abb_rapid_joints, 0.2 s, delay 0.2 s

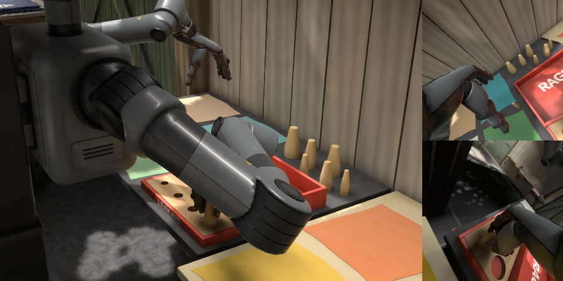R joints 26 65 -52 138 86 -61 -52, 322 -66 65, 3 7 -100, -42 91 5, 17, tips 17 29 124, 25 63 125, 6 61 125, -14 42 56. L joints 17 76 -12 137 55 -81 54, 511 261 257, 0 0 -100, -100 0 0, 96, tips 17 13 122, 29 -106 123, 6 -107 125, -18 -107 121. Torso joints 667. Base. Camera -249 -1027 722, 47 79 -40, 86 -51 0
T_ROB_R: MoveAbsJ [26.3,64.6,-51.5,138.1,85.7,-60.8,-51.9], vmax, fine, tool0;
T_ROB_R: g_MoveTo 16.5;
T_ROB_R: Set_thumb [17.2,29.2,123.6];
T_ROB_R: Set_index [25.0,63.5,124.6];
T_ROB_R: Set_middle [5.6,61.0,124.9];
T_ROB_R: Set_ring [-13.5,42.5,56.4];
T_ROB_L: MoveAbsJ [17.5,76.0,-12.0,136.8,55.0,-80.6,54.0], vmax, fine, tool0;
T_ROB_L: g_MoveTo 96.0;
T_ROB_L: Set_thumb [16.9,12.7,121.9];
T_ROB_L: Set_index [29.1,-106.0,123.5];
T_ROB_L: Set_middle [5.6,-106.9,124.6];
T_ROB_L: Set_ring [-18.0,-107.0,121.0];
Set_torso [666.5];
Set_base [0.0,0.0,0.0];

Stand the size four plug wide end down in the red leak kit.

T_ROB_R: g_MoveTo 21.1;
T_ROB_R: Set_thumb [17.1,26.1,124.0];
T_ROB_R: Set_index [25.0,66.1,124.8];
T_ROB_R: Set_middle [5.6,63.4,125.1];
T_ROB_R: Set_ring [-13.4,42.5,56.3];
